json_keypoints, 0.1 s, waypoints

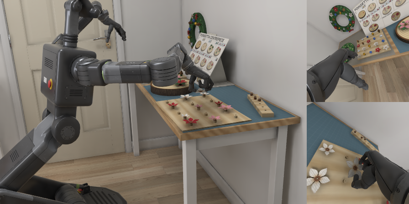R 556 -329 67, -1 -2 -100, 83 -56 0, 23, tips 16 20 107, 17 73 107, 6 44 68, -10 41 60, -22 40 55. L 477 394 264, 0 0 -100, -100 0 0, 96, tips 15 12 123, 21 -106 124, 4 -106 125, -13 -107 122, -28 -104 102. Base. Camera -377 -1479 501, 48 82 -30, 85 -52 -5
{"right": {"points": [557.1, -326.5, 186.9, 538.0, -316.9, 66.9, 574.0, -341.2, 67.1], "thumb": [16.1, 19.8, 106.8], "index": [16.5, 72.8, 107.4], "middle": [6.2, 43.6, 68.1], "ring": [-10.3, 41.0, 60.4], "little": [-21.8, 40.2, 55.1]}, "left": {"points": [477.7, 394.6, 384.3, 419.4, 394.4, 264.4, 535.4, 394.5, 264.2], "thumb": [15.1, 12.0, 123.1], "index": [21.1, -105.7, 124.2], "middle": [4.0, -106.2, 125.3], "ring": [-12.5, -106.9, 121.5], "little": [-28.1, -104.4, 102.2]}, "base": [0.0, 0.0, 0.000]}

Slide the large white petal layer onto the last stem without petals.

{"right": {"points": [557.9, -267.8, 196.9, 543.7, -264.2, 77.0, 569.0, -277.3, 77.0], "thumb": [16.1, 22.4, 106.0], "index": [17.2, 69.3, 106.3], "middle": [6.1, 43.5, 68.5], "ring": [-10.5, 41.2, 60.1], "little": [-21.4, 40.2, 55.2]}, "left": {"points": [477.1, 394.8, 384.6, 419.0, 394.6, 264.7, 535.0, 394.8, 264.6]}, "base": [0.1, -0.2, -0.001]}
